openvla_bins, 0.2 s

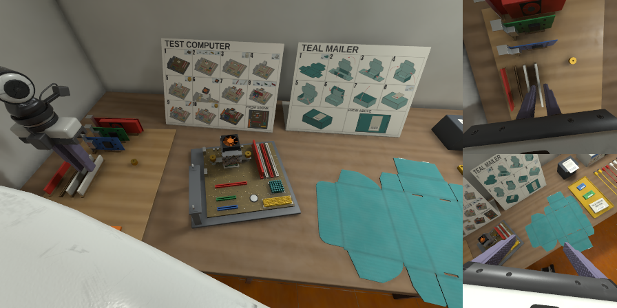R 320 6 178, 14 28 95, 71 64 -29, 128. L -424 35 571, 0 64 77, 100 3 -3, 21. Base. Camera 530, 0 -64 -77

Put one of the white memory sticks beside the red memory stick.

128 128 128 128 128 128 255 130 136 139 128 128 128 41 128 128 128
